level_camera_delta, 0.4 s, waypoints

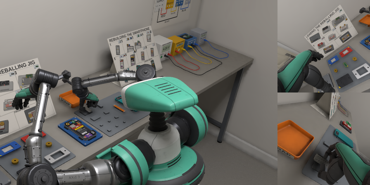R -148 1035 1545, -6 100 4, 62 1 78, 9, tips 18 30 107, 18 63 108, 6 45 65, -10 42 57, -22 41 52. L -304 774 1101, 0 100 0, 76 0 -65, 96, tips 15 12 123, 21 -106 124, 4 -106 125, -13 -107 122, -28 -104 102. Base. Camera 1055, 6 50 86, 99 -12 0

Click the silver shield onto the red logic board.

R501503499498500495491t500502499i500495498m500500500r500500500l500500500 L500500500 B500500500
